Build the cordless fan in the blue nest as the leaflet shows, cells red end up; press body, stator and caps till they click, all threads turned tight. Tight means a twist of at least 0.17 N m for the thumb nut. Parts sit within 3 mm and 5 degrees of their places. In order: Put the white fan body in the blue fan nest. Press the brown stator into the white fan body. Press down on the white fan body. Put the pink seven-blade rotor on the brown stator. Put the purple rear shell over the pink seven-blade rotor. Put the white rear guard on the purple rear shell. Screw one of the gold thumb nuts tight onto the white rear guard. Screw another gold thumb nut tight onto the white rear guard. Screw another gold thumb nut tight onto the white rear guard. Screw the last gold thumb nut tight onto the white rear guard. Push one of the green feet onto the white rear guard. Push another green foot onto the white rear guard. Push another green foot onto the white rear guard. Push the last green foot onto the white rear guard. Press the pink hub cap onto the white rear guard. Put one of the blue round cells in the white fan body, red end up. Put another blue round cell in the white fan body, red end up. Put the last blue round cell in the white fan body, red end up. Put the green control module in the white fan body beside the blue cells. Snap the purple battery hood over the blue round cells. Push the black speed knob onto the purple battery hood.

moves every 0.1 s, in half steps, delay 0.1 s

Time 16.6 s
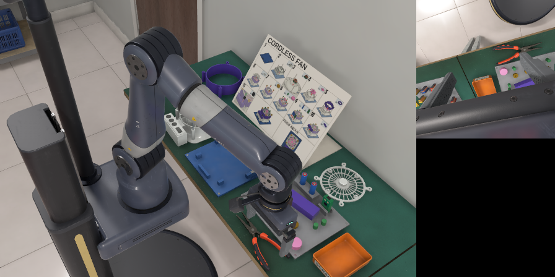C546 R537718379500600499446501584110e475628427

E622509
E641510
E649510
E645510
E629509
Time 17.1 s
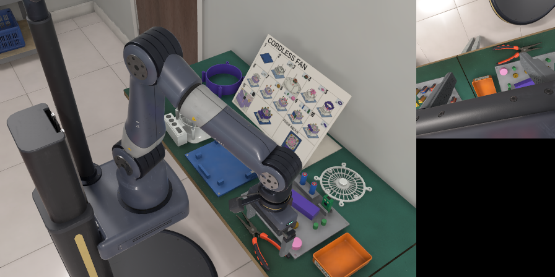C546 R537718379500600499446501584110e475628427

E604508
E570505
hold
hold
hold
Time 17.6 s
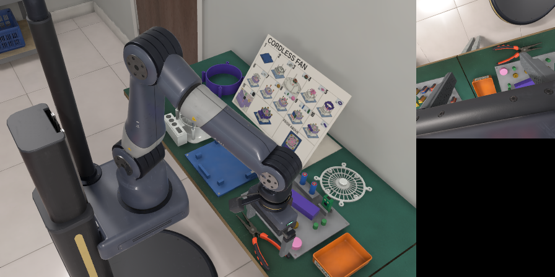C546 R537718379500600499446501584110e475628427

hold
hold
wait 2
R494504524500494500460
R486512551500486500460
R480516575500480500460
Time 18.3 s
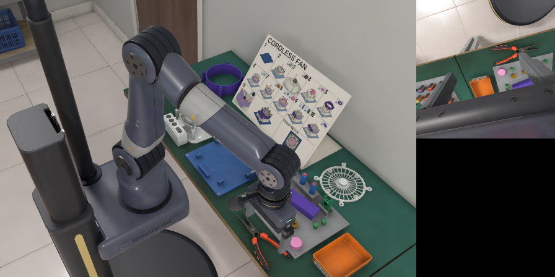C546 R536719384500600499442501581098e472627430

R476520589500476500460
R473520597500474500460
R472522599502472501460
R472522599502472501460
R473522600500474500460
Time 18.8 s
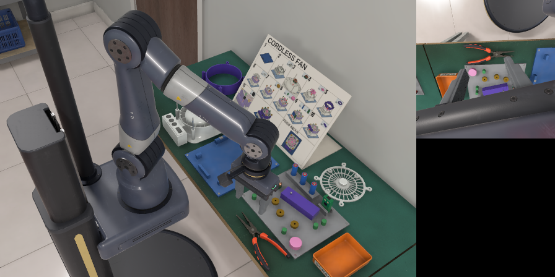C546 R529725410500600499423501564053e461625440

R473522600500474500466
R472522599502472501500
R473522600503472499500
R475522598503474499500
R475522598502474501500
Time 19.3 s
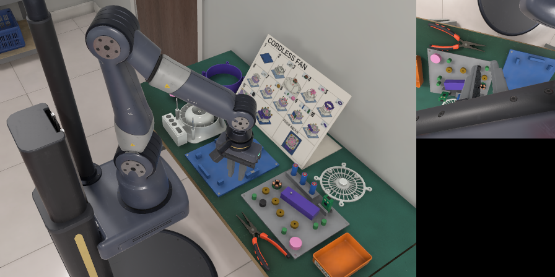C546 R522731438501600499410501543019e452625442

R475522598502472501500
R475522598502472501500
R475522598502474501500
R473524600502474501500
R475522598503472499500
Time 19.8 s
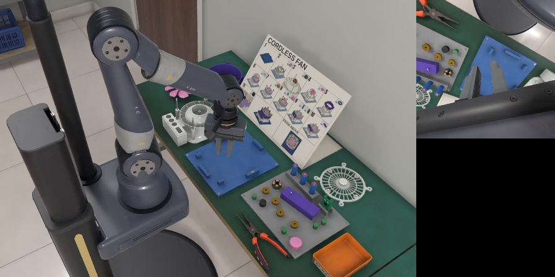C546 R514738465500600498402500518019e454625441

R476522599503472499500
R476522599502474501500
R476522599502474501500
R475522601503472502500
R475522601503472502500
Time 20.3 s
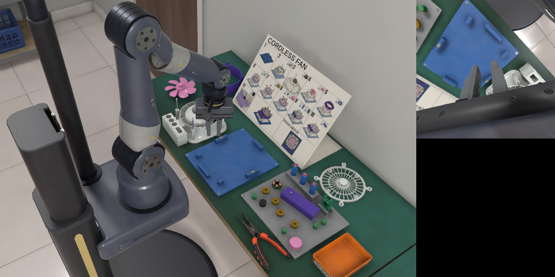C546 R507744492500600499400500492019e464626450

R477524602502474501500
R476524599502474501500
R477522602502472501500
R477522602503472499500
R476522599503472499500
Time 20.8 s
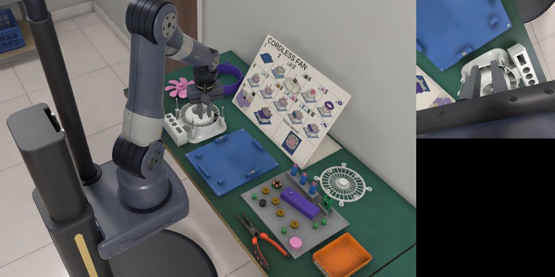C546 R500750519500600499406500467019e471631469

R479522591502472501500
R480522582502472501500
R485522564502482501500
R490520541502494501500
R497512519
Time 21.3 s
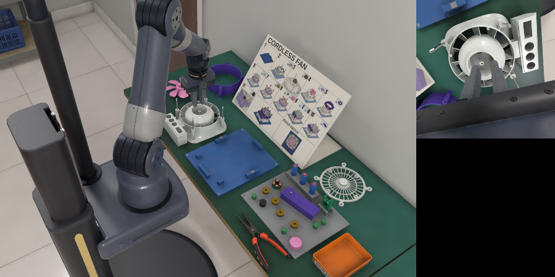C546 R495757539500600499414500449019e473637484

R501504506
R501500498
hold
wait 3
R502498497
hold
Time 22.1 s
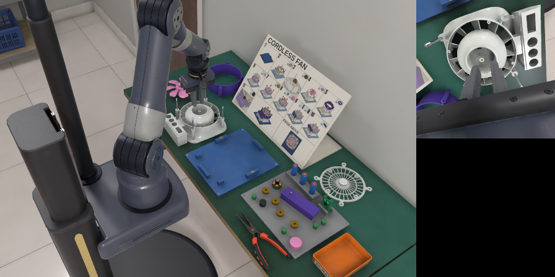C546 R495757540500600500414500450019e473638485

hold
R499498497
hold
R502510501
R508532505
R510548507
R505550503
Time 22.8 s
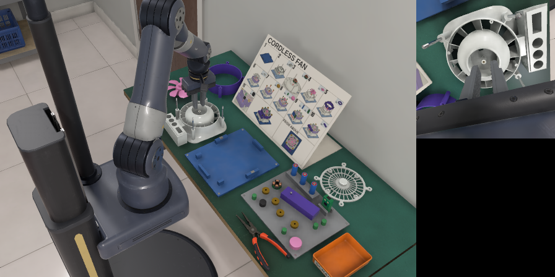C546 R496763541500600500414500449019e475641489

R501546498
R501540498
R501530498
hold
hold
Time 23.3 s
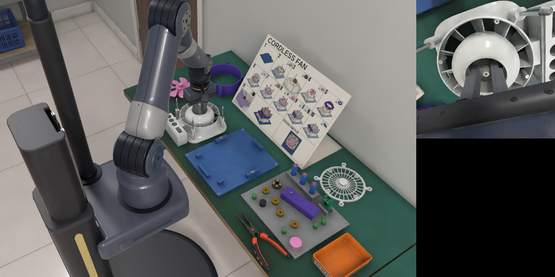C546 R497772541500600500414500449019e478645495

R499500497500502500481
hold
hold
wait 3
R499500497500500500510
R499500497500500500505
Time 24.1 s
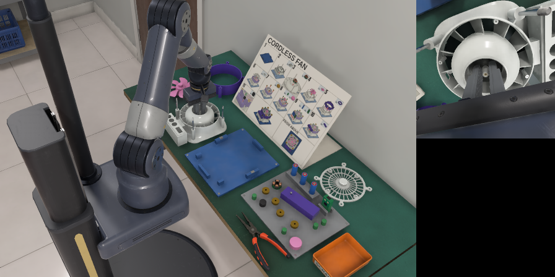C546 R497772541500600500413500450014e478645495

hold
hold
R501490498
R501470498
R501448498
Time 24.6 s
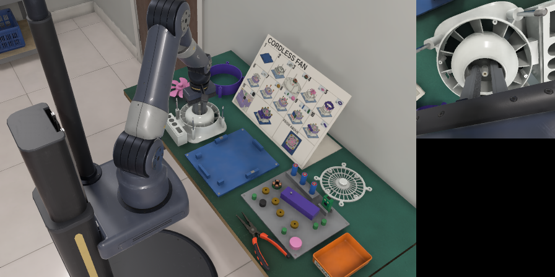C546 R497770541500600500413500450019e477644493

R500434500
R500436500
R501448498
R501468498
R501486498
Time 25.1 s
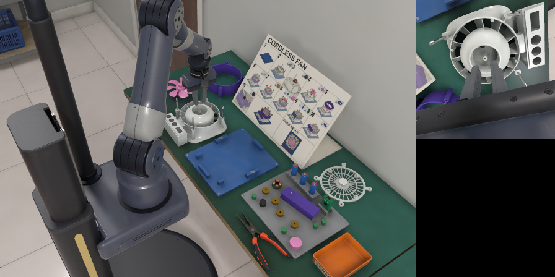C546 R497756541500600500413500450019e473638485

hold
hold
R501518498502500501500
R501536498
R499544497
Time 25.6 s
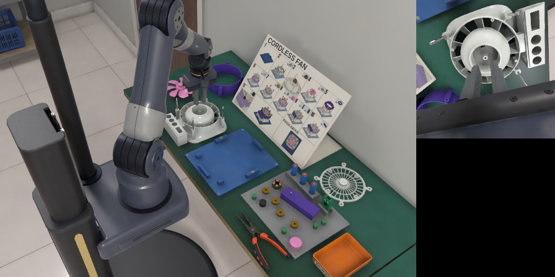C546 R497759541500600500413500450019e475639487

R499544497
R501542498
R501538498
R499534497
R499528497
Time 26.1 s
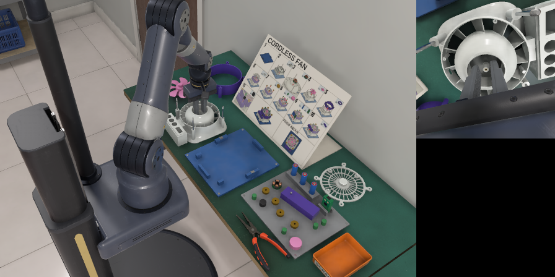C546 R497771541500600500413500450019e477644494

R499516497
hold
hold
R499502497500500500481
hold
R499502497
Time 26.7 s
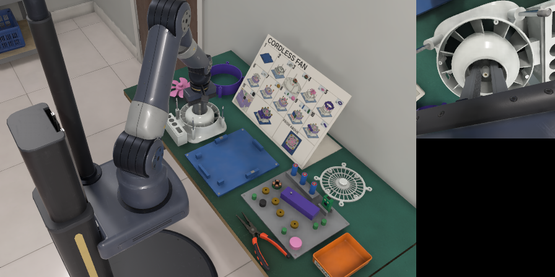C546 R497772541500600501413500450014e478645495

hold
hold
hold
R501498498
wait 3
R501498498501500498510
R501500498501500498505
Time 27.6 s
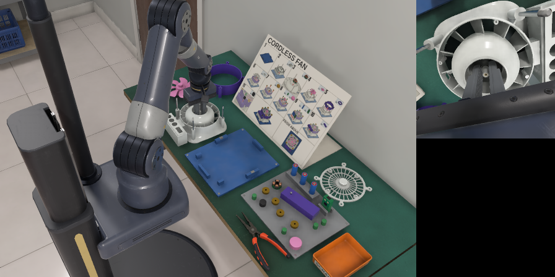C546 R497772541500600500413500450014e478645495

R498500499500500500500
hold
R499492497
R499474497
R499454497
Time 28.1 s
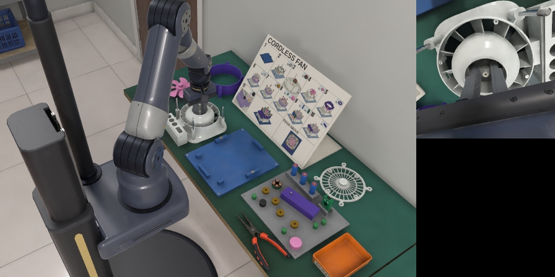C546 R497771541500600500413500450019e477644493

R501438498
R501434498
R501446498
R499462497
hold
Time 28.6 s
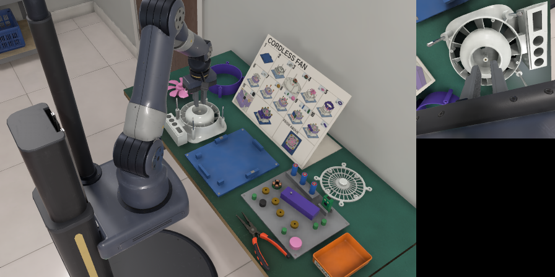C546 R497757541500600501413500450019e474638485

R500494500
hold
hold
R499518497
R501538498
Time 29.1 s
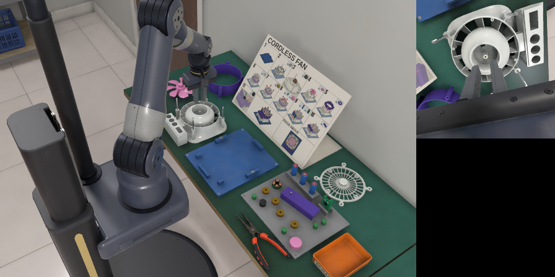C546 R497755541500600501413501450019e474638485

R501546498
R501542498502500501500
R499540497
R499538497
R499534497
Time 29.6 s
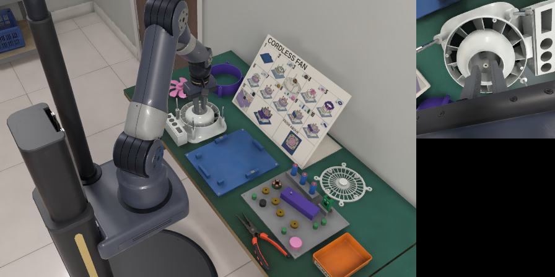C546 R497768541500600501413500450019e477643492

R501528498
R501516498
hold
hold
R499502497500500500481
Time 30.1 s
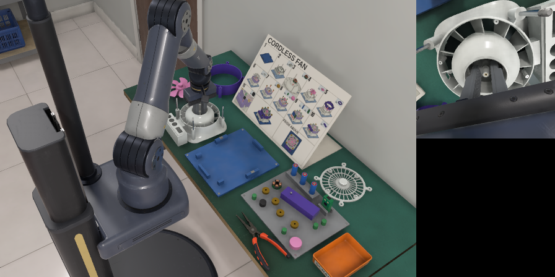C546 R497772541500600501413500450018e478645495

hold
hold
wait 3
R501498498
hold
hold
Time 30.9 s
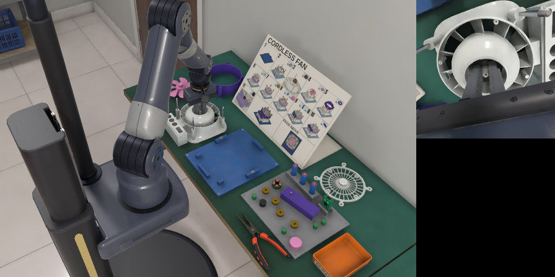C546 R497772541500600501413500450014e478645495

hold
R501500498500500500510
R501500498500500500505
hold
hold
R499492497
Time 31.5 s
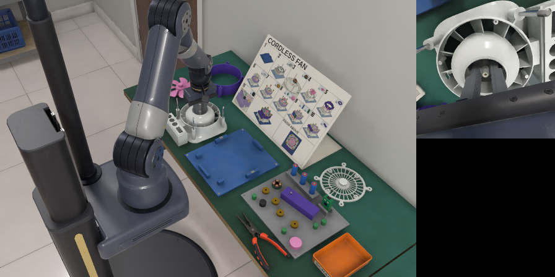C546 R497772541500600501413500450018e478645495

R499474497
R499454497
R500438500
R500434500
R499446497
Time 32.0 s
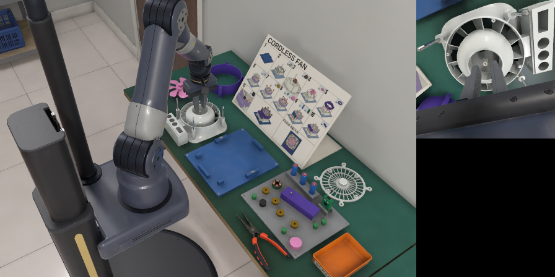C546 R497760541500600501413500450019e475639487

R499464497
R501482498
hold
hold
hold
R501524498501498498500
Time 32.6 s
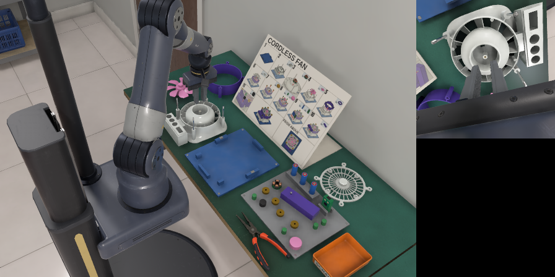C546 R497755541500600501413500450019e474638484

R501548498
R501556498
R501550498
R502546497
R499540497
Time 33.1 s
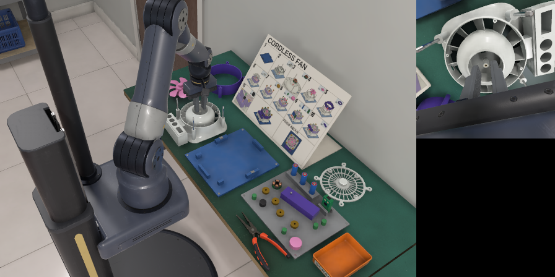C546 R497768541500600501414501449019e477643493

R499522497
hold
R501498498
R501498498500500500481
hold
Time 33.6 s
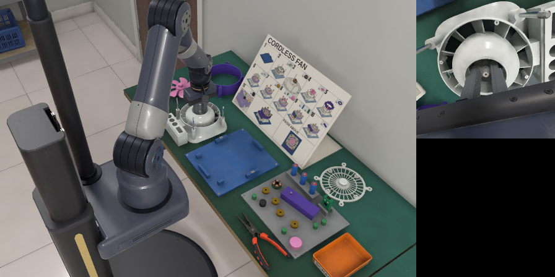C546 R497772541500600501414501449019e478645494

hold
hold
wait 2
R499490497
R499478497
R503462495
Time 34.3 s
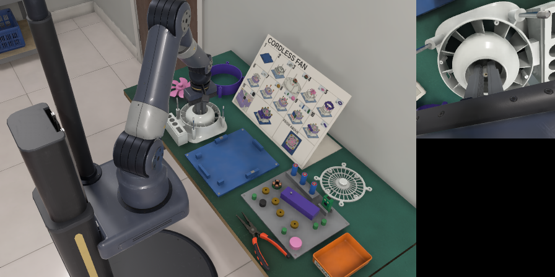C546 R497771541500600501414501449010e477644493

R508450488
R525450466
R541462443500498500500
R554478428
R556492422500498500500
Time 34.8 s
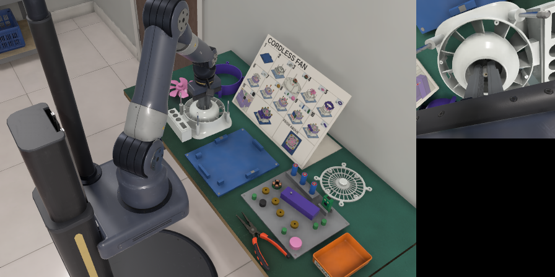C546 R504760532501600501414501449010e478637481

R556498422
R558498421500498500500
R558498421497496501500
R556498422
R553498425500498500500
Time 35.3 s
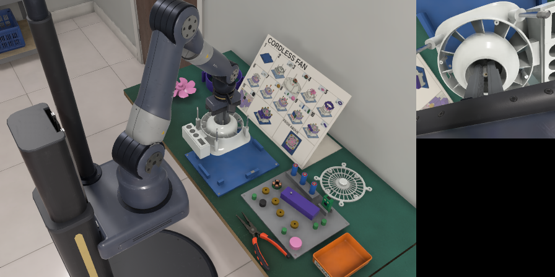C546 R520760511500600501415500447010e485635471

R551500433
R536508452
R521514471498500499500
R509510487
hold
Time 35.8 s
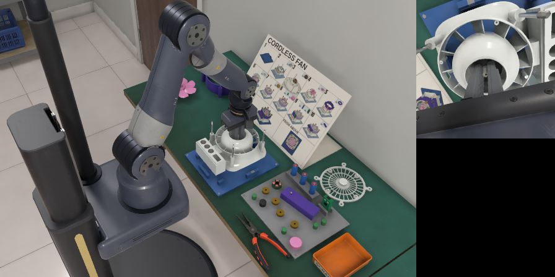C546 R530762498500600501416501446010e489635467

hold
hold
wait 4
R498510496
R495520492499500502500
R497522493
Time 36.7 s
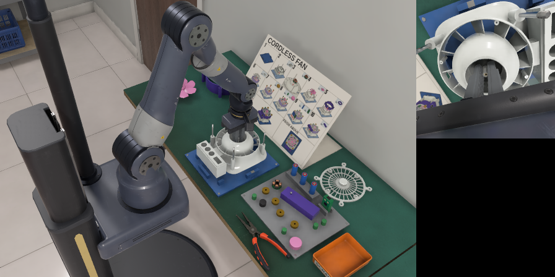C546 R529765497500600500416500446010e491636468

R499520497
R498520499
R498520499
R498518499
R499516497
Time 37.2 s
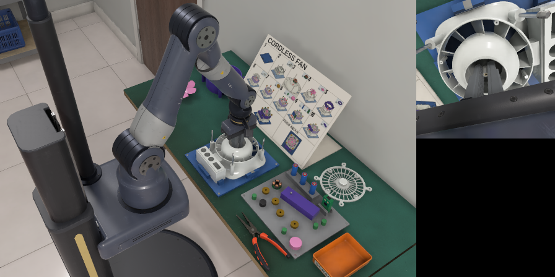C546 R529770497500600500416500446010e494639471

R499516497
hold
hold
R498504499
R498496499
R498494499
